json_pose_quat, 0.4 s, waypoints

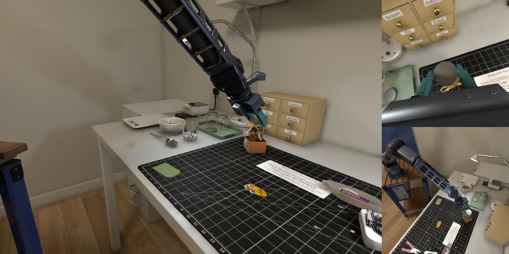R 953 563 115, 52 42 -74, 63 -78 0, 53. Camera 838 -188 321, -15 94 -31, 99 16 2
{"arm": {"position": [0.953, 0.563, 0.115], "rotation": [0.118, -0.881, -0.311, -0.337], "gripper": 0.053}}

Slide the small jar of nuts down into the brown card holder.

{"arm": {"position": [0.953, 0.564, 0.095], "rotation": [0.116, -0.882, -0.307, -0.339], "gripper": 0.043}}
